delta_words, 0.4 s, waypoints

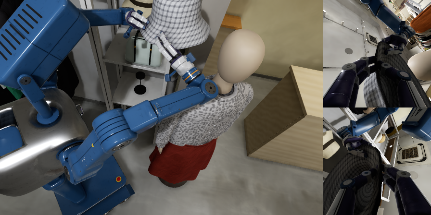R 43 392 548, -65 -35 67, -46 -52 -72, 0, tips 0 -9 144, 12 6 147, -12 4 146. L -14 402 629, 41 -37 -83, 79 60 12, 0, tips 0 6 145, 12 -8 146, -12 -5 146. Camera 2036, 9 83 56, 99 -10 0

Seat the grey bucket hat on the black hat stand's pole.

R right 0 tipaway 0 open 46t500471500i500525500m500526500 L right 0 tipaway 0t500470478i500523487m500524486
